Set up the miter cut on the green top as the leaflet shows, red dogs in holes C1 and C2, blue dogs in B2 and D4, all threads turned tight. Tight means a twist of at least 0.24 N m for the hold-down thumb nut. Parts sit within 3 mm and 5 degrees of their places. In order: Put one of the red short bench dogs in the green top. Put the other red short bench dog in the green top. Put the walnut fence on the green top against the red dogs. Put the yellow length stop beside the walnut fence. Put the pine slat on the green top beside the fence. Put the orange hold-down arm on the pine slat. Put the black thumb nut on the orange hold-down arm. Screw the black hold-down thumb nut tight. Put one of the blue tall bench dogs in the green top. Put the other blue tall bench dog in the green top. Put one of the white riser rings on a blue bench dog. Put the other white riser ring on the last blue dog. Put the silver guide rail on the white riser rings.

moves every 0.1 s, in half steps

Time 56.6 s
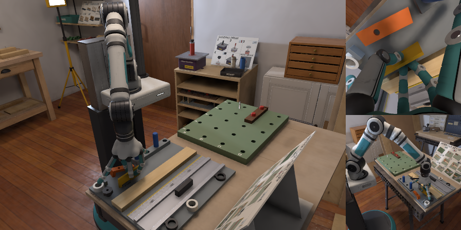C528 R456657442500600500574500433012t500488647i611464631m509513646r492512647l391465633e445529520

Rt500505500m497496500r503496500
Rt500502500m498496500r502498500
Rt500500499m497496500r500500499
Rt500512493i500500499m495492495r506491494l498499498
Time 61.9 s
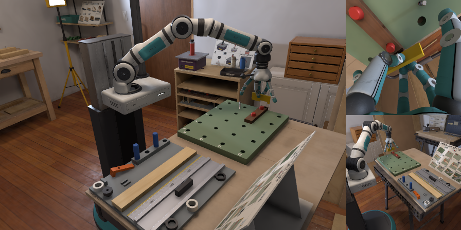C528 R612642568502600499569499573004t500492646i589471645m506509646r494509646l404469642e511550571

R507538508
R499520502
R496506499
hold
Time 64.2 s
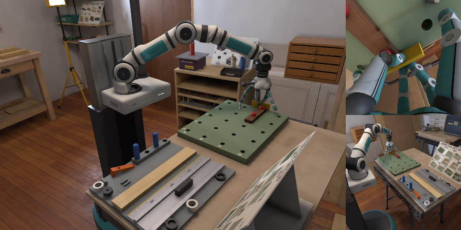C528 R613652568501600500565499576004t500492646i589471645m506509646r494509646l403468642e515556571

hold
R497498500
hold
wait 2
Rt500514491m494488492r506487492l499500499
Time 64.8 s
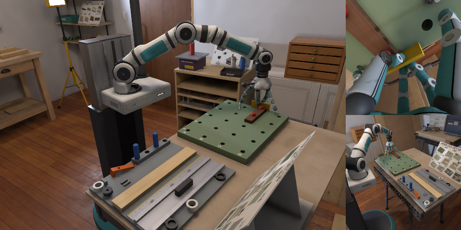C528 R613653568502600500565499576004t500492646i589471645m506509646r494509646l403468642e515556571

R497500500t500499500m500499500r500499500l499500500
Rm500501500r500501500
R496498499m500501500r499501500l498499499
R496498499t500501499m500501499
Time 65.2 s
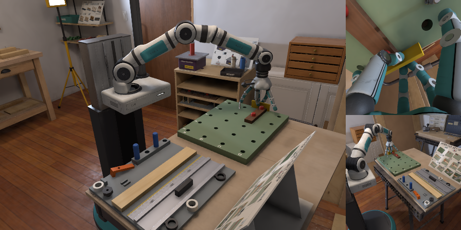C528 R612652568502600500565499576008t500489647i589471645m507511646r493511647l402468642e515556571

R497494500t500499499i502499499m501501499r499501499l499500499
R497480500t500495499i503499499m503504499r497503499l499500499
R496464499t500489499i512496493m506507500r494507499l491497493
R491446495500502497500t500487500i515495491m507509501r493509500l491497494
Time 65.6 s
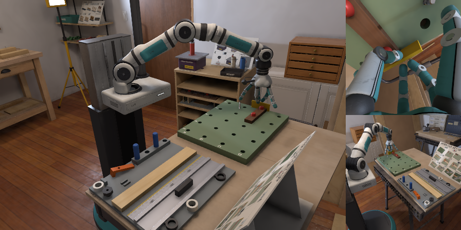C528 R612649568502600500565499576016t500485646i593470643m509514645r490513646l405469643e514554571

R484438488499506494500t500487501i514495491m508510501r493510501l485495489
R468440469501512486500t500489501i512496491m508510501r493510501l490497492
R450450450500514477500t500489501i508497493m508510501r493510501l494498495
R439464439498516470500t500489500m508510500r493510500l496499497
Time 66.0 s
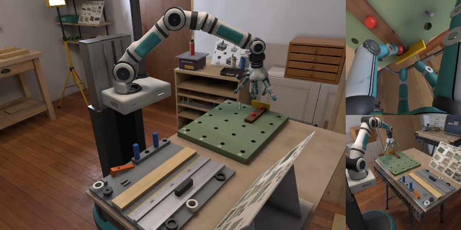C528 R607637562512599500570492571045t500469647i608465633m518525646r482524646l394466636e503540568

R435482438496518466500t500489500m507510500r493510500l496499496
R431494435496518463500t500491500i504499496m506508500
R425496427496520461500m503504500l495498495
R415498417495524458500
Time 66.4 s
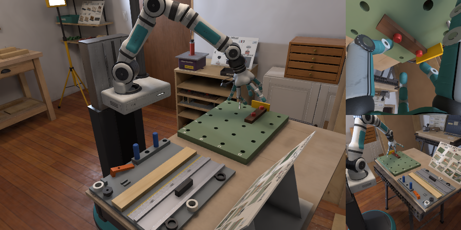C528 R591635544542590492574470560069t500457647i609465633m525535647r475534646l390464631e482524565

R407500411496528463500i502499498r499501500
R407500408499530476500
R408498407502532488500
R408498407502534497500i504499496
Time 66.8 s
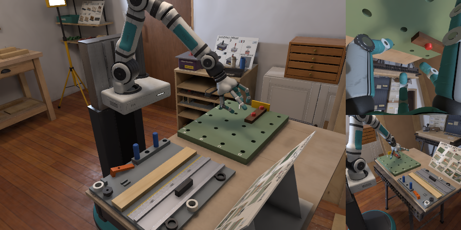C528 R571634524553583481580458542070t500457647i608464633m525535646r475535646l388463629e467517563

R405498407506534499500
R405498407506534499500
R404498406504536501500i502499498
R404498406504536501500
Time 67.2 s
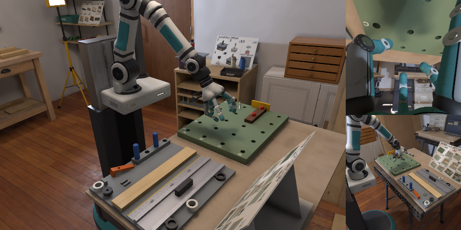C528 R551634504548583471588456518070t500457647i609465633m525535646r475535646l388463629e457514561

R403498407506536499500
R401500409504536501500i504499496
R401498409503536500500
R401498409503536500500
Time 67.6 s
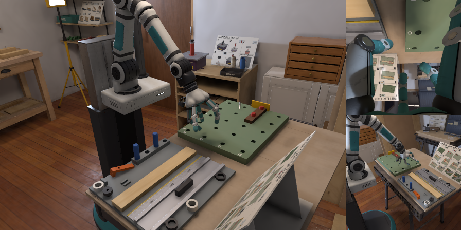C528 R533634487541584463589455496070t500457647i609465633m525535646r475535646l388463629e452513560

R399498409504536501500i502499498
R399498409505536504500
R399498409513534510500
R399498409525532517500i504499496
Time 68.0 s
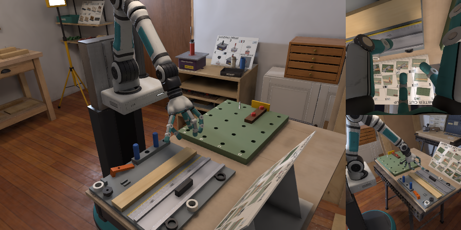C528 R509634465526588461585460467070t500457647i608464633m525535646r475535646l388463629e449513556

R400498408537530521500
R401500409544530525500
R406510413545526523500
R414526419541522520500
